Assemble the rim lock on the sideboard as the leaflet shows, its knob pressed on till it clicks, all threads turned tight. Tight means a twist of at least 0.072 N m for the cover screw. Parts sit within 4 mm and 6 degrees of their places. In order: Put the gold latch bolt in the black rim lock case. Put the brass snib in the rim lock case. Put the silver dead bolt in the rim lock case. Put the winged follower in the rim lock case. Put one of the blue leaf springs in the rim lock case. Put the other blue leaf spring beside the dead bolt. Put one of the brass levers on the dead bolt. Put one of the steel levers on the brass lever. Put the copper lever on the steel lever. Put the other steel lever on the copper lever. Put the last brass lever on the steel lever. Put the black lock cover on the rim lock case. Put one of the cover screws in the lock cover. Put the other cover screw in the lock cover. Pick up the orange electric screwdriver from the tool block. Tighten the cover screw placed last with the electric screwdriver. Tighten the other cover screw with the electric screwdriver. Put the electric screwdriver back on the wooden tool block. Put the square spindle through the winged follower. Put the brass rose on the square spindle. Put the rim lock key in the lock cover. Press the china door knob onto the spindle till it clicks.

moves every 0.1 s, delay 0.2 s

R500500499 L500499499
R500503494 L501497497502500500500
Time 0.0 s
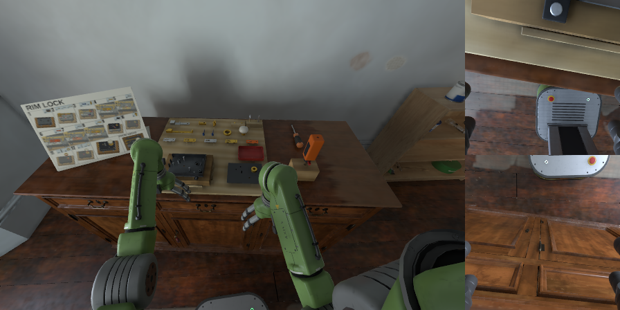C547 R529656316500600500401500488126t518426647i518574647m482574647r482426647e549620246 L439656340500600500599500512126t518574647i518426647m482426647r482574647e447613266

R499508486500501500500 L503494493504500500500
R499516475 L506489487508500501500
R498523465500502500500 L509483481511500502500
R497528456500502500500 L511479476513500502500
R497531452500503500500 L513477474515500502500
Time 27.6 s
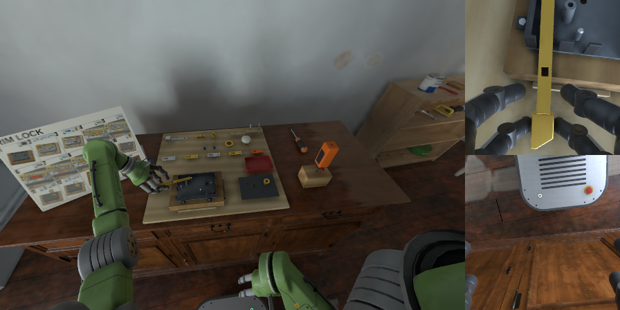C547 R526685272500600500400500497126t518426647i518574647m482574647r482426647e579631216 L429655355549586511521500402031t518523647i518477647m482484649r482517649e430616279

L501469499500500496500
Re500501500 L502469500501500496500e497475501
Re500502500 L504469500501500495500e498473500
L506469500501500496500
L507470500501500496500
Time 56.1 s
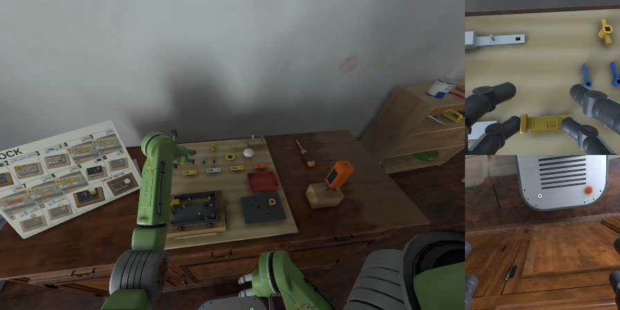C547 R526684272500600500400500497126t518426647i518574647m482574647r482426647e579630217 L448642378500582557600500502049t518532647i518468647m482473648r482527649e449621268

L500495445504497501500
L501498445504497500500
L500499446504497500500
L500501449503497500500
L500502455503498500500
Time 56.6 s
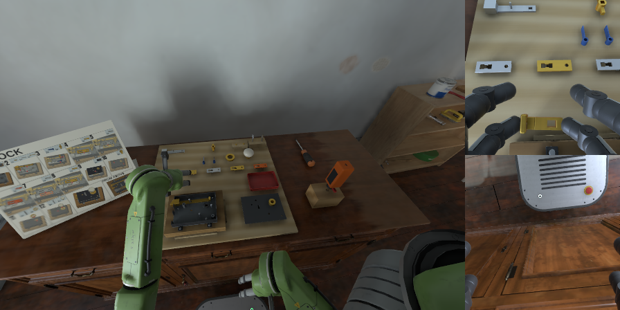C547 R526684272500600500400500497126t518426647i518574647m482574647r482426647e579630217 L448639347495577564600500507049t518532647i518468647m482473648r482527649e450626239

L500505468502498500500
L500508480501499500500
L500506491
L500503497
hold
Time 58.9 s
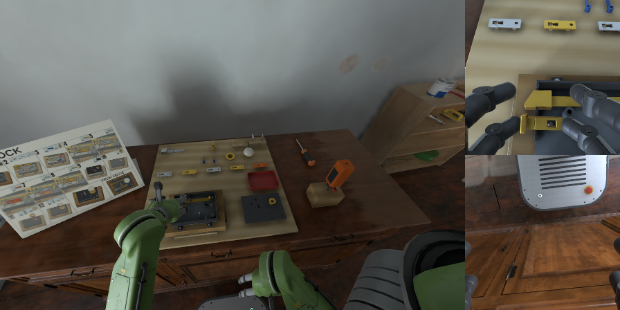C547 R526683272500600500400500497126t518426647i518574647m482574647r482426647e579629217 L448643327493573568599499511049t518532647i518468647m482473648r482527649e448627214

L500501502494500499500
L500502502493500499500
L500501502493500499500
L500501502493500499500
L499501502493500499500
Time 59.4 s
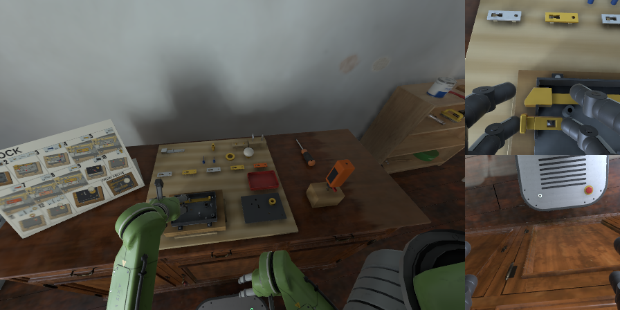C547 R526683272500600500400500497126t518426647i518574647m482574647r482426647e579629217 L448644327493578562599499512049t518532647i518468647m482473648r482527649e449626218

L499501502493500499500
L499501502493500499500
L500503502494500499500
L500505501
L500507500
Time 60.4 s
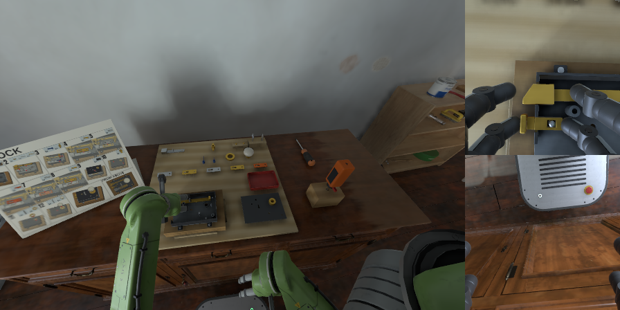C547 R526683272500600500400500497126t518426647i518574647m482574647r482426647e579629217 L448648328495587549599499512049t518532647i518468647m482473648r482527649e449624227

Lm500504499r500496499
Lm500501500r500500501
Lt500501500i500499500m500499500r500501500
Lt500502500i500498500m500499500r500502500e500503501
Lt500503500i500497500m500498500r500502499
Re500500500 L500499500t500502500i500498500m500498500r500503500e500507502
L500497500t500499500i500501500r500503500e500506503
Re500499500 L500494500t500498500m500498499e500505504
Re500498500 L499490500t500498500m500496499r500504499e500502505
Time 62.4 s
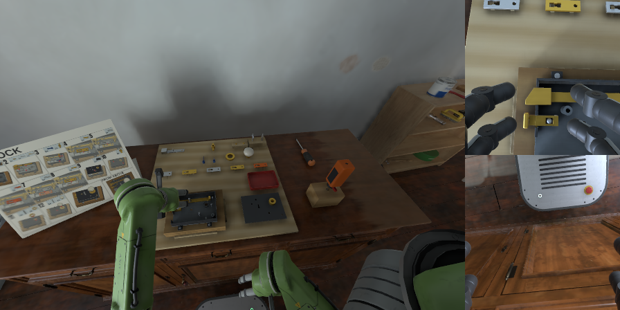C547 R526683272500600500400500497126t518426647i518574647m482574647r482426647e579628217 L448640328495587549599499512050t518533647i518467647m482467647r482533647e449625231

L482499542t500498500i500502500m500501500r500498500
L479500551t500494499i500509498m500509498r500491498
L478502554501500501500t500498500i500503500m500502500r500498500
Re500499500 L477503554t500494498i500508498m500509498r500492498e492498549
L477505554t500501501i500499501m500498501r500501501
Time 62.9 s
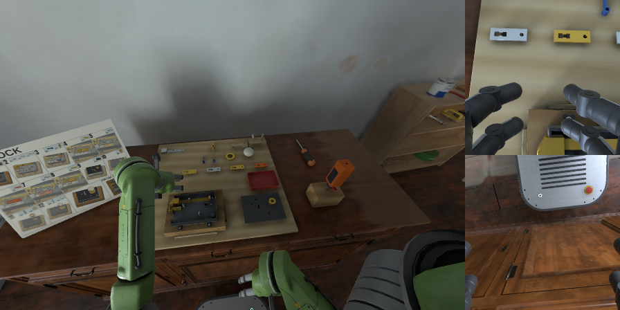C547 R526683272500600500400500497126t518426647i518574647m482574647r482426647e579628217 L441640345495587549599499512035t518525647i518475646m482475647r482525646e449623248

L477507554t500501501
L478508553m500496501
L477509553
L478509553i500499500r500501500
L478509553
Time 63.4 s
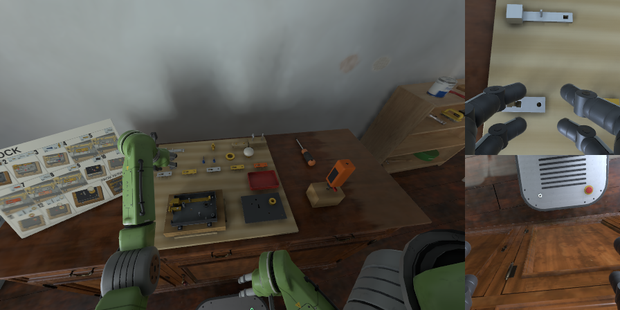C547 R526683272500600500400500497126t518426647i518574647m482574647r482426647e579628217 L430643373495587548599500512031t518524647i518477647m482477647r482523647e444619273

L478509552
L479509549
L481508544
L485506534
L490503523
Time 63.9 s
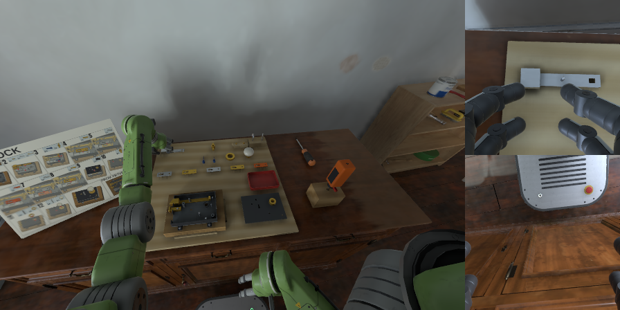C547 R526683272500600500400500497126t518426647i518574647m482574647r482426647e579628216 L419648400495588548599499511032t518524647i518476647m482476647r482524647e437608296

L495501511
hold
hold
hold
hold
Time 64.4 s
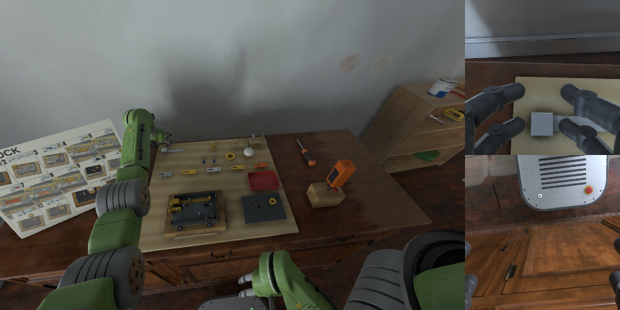C547 R526683271500600500400500497126t518426647i518574647m482574647r482426647e579628216 L414650411495587549599500512032t518524647i518476647m482476647r482524647e434601305

hold
L500507500
L500513499
L501516498
L501513498
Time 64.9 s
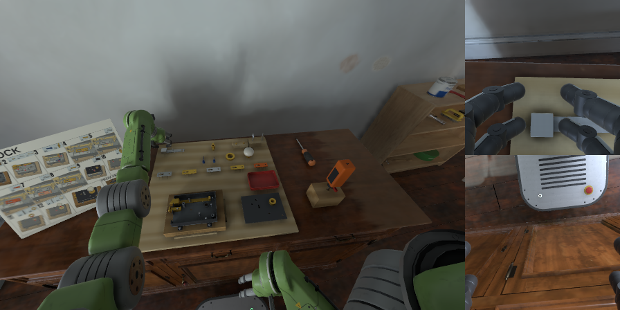C547 R526683272500600500400500497126t518426647i518574647m482574647r482426647e579628216 L414651411494587549599500512032t518524647i518476647m482476647r482524647e434602305

L501508499
L500503499
hold
hold
hold
hold
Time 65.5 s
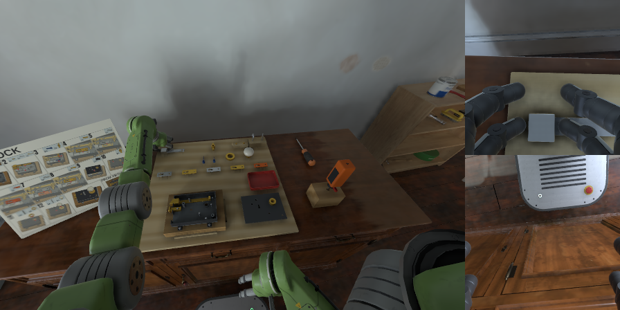C547 R526683272500600500400500497126t518426647i518574647m482574647r482426647e579628216 L414657411494587549599500512032t518524647i518476647m482476647r482524647e435604305

L500498498
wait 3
Lm500507502r500494502
hold
Lm500508501r500493501
Lm500511498r500490499
Lm500512497r500489499
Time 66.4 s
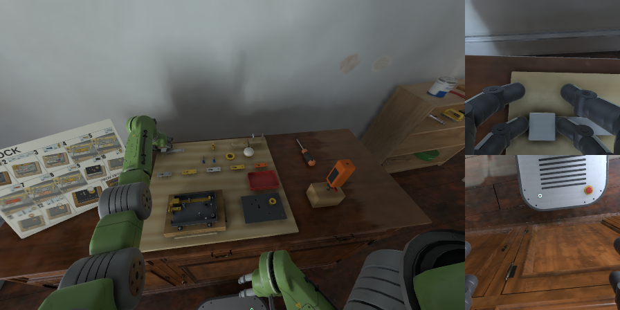C547 R526683272500600500400500497126t518426647i518574647m482574647r482426647e579628216 L414656411494587549599500512032t518524647i518476647m482480649r482521648e435604305

Lr500490498
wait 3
L500496499
L500489499
L501478498
L503470493
L509471478501500500500e506511481
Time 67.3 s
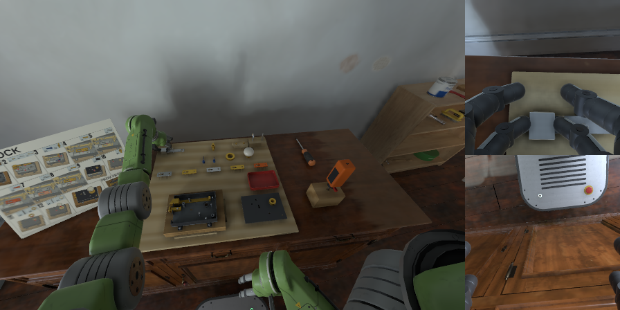C547 R526683272500600500400500497126t518426647i518574647m482574647r482426647e579628216 L414655411495587549599500512032t518524647i518476647m482481649r482519650e435603305

L515476461502500500500e510525467
Re498503500 L520484449502501500500e513531457
L521487445502501500500
L521491444502500500500
L521490445502500500500
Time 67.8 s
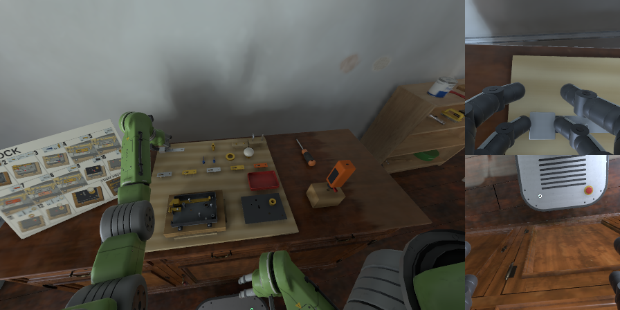C547 R526683271500600500400500497126t518426647i518574647m482574647r482426647e579628216 L419643398494585552599500511032t518524647i518476647m482482649r482519650e438611292

L522492445502500500500
L522492445
L521493444501501500500
Re500499500 L522493444502501500500e510513450
L522495444502500500500
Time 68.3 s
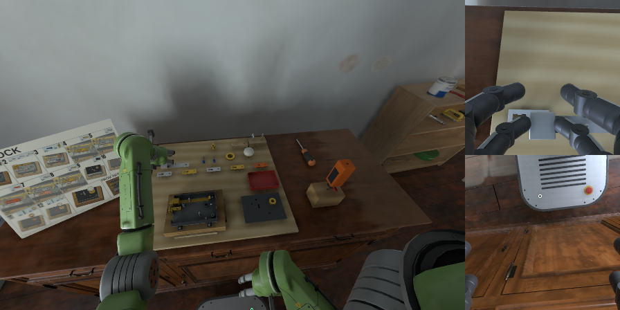C547 R526683272500600500400500497126t518426647i518574647m482574647r482426647e579628216 L430638370493582556599500511032t518524647i518476647m482482649r482519650e445621267

L522497444502500499500
L521499444
L521501444501501500500
L520501447502500500500
L518502453502500500500
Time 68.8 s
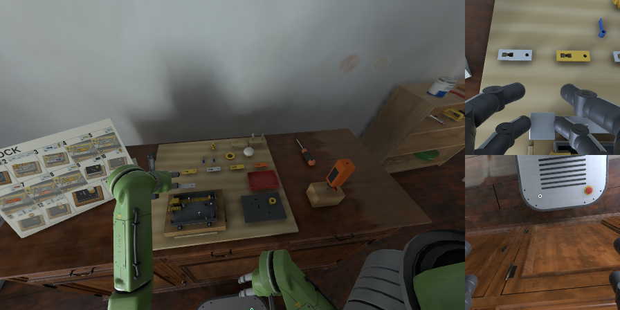C547 R526683272500600500400500497126t518426647i518574647m482574647r482426647e579628217 L441636342494580560599500510032t518524647i518476647m482482649r482519650e450626239

L513504465
L508507477
L504506490
L502503497
hold
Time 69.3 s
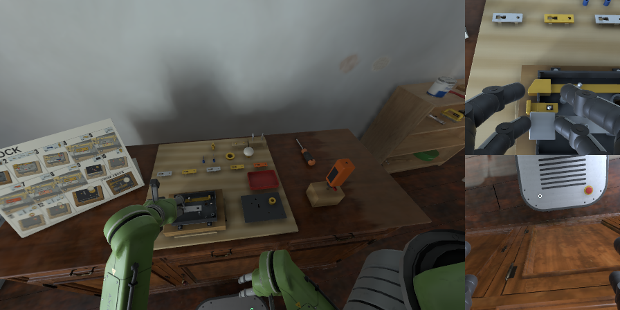C547 R526683272500600500400500497126t518426647i518574647m482574647r482426647e579628217 L449637321494578563599500510032t518524647i518476647m482482649r482519650e448625215

hold
hold
hold
L499500500
L500501501
hold
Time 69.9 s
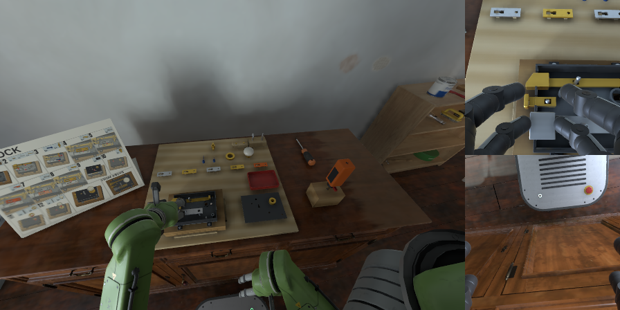C547 R526683272500600500400500497126t518426647i518574647m482574647r482426647e579628217 L450638320494578562599500510032t518524647i518476647m482482649r482519650e447625214

L500500500
hold
hold
L500502499500501500500
L500505499500502500500e501505498
Re500501500 L500506499500502500500e501508499
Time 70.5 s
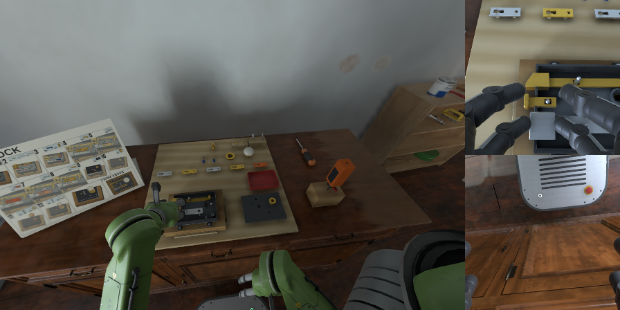C547 R526683272500600500400500497126t518426647i518574647m482574647r482426647e579628217 L450638320494578562599500510032t518524647i518476647m482482649r482519650e448625214

L500506499
hold
L500501499500499500500
L500500498500498500500
L500500498500498500500
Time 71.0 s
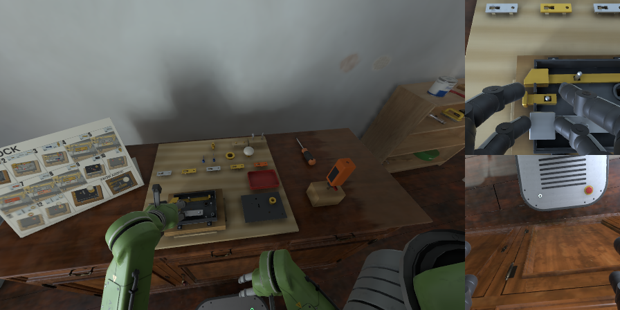C547 R526682272500600500400500497126t518426647i518574647m482574647r482426647e579627217 L450640320495578562600500508032t518524647i518476647m482482649r482519650e448627213

L500500499499498500500
L500501500498499499500
L500502501496499499500
L500502501495500499500
L500502502494501499500
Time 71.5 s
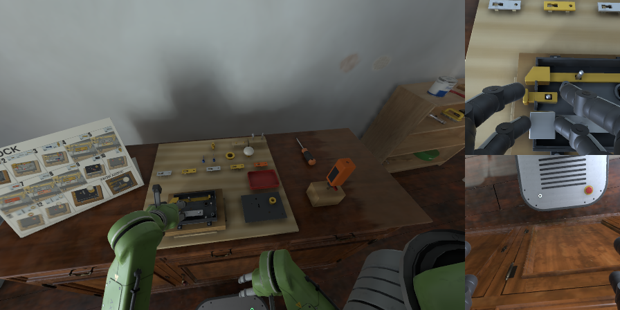C547 R526682272500600500400500497126t518426647i518574647m482574647r482426647e579627217 L450640320494579561599500511032t518524647i518476647m482482649r482519650e447626213

L499502502493501499500
L499502502493500499500
L500502502494500499500
L500504501496500500500
L500506501498501500500
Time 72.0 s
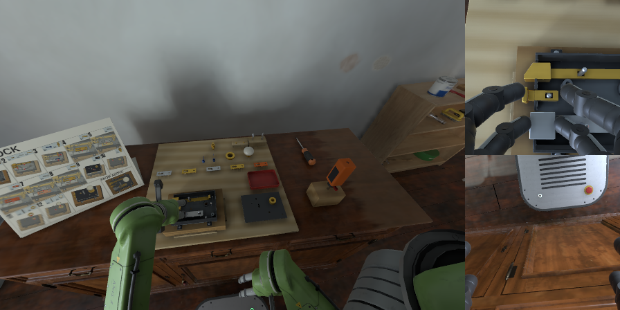C547 R526682272500600500400500497126t518426647i518574647m482574647r482426647e579627217 L450642321495585552599500511032t518524647i518476647m482482649r482519650e449625220

L500508500
L500507500
L500504499
hold
hold
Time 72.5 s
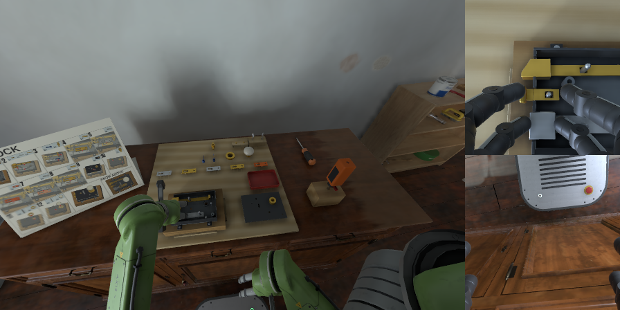C547 R526682272500600500400500497126t518426647i518574647m482574647r482426647e579627217 L450645321496587549600500510032t518524647i518476647m482482650r482519650e449625221

L499501500
Lm500508498r500493498
Lm500503499r500497499
Lt500501500m500499500r500501500
Lt500502500i500498500m500499500r500501500
Lt500503500i500497500m500498500r500502500e500503502
L500500500t500503500i500496500m500497500r500503500
Re500500500 L500498500t500503500m500496500r500504500e500506504
L500494500t500501500i500499500r500504500e500504504
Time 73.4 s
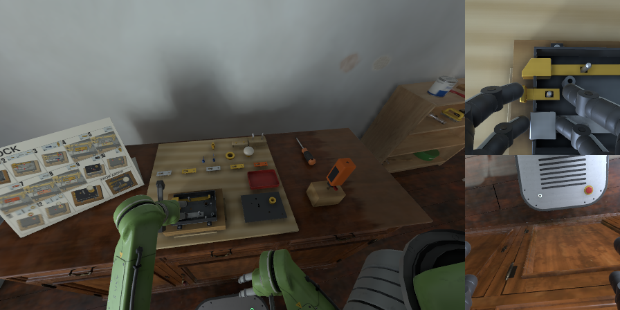C547 R526681272500600500400500497126t518426647i518574647m482574647r482426647e579627217 L450645321495587549600500510036t518526647i518474647m482480650r482521649e449625221

Re500498500 L500490500t500498500i500502500m500498499r500503499e500503507
L500486500t500496500i500504500m500496498r500504498e500501509
Re500499500 L500484500m500498498r500501498e501502512
L499489500m500499498r500499498
L499495501m500501499
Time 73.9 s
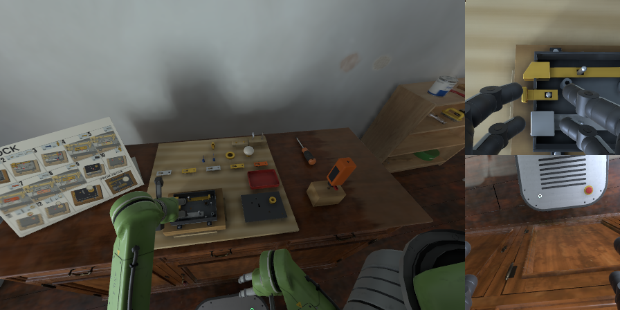C547 R526681272500600500400500497126t518426647i518574647m482574647r482426647e579626217 L450640321495587549600500510034t518525647i518475647m482475648r482526648e449626224

hold
hold
L502498508t500496500i500503500m500504500r500497500
L505496518t500495499i500506499m500506499r500495499
L509496532t500488496i500517494m500517494r500483495
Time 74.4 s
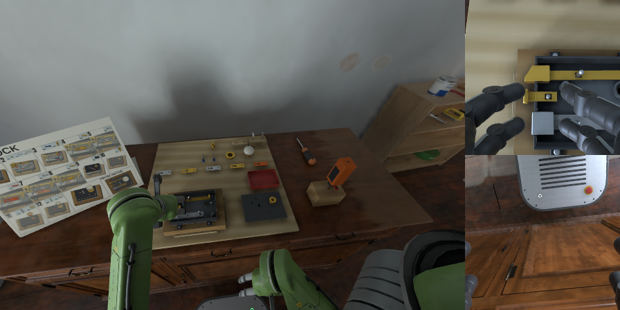C547 R526681272500600500400500497126t518426647i518574647m482574647r482426647e579626217 L450638321495587549600500510032t518524647i518476647m482475647r482524647e449626226

L511498544500499500500t500498499i500503499m500503499r500498499
L513500552t500503501i500496501m500497501r500503501
L515501555m500493503
L515501556
L515501556r500501501
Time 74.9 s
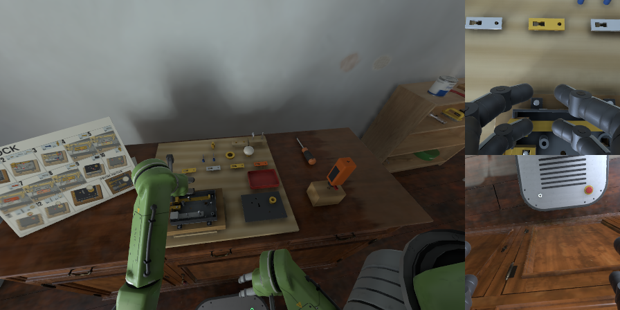C547 R526681272500600500400500497126t518426647i518574647m482574647r482426647e579626217 L455637341495587548599500511021t518519646i518482646m482482646r482519646e450624244

L515503556502500500500
L515505556
L514507556
L515507556
L515508555
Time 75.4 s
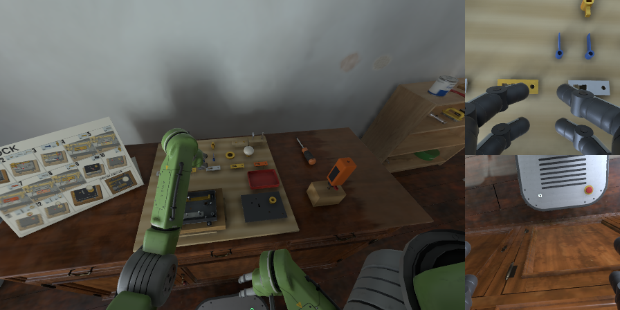C547 R526681272500600500400500497126t518426647i518574647m482574647r482426647e579626217 L463639370494587548599500511025t518520647i518480646m482480647r482521647e455619269

L515508555
L514509555
L514508554502499500500
L513508551
L512507547
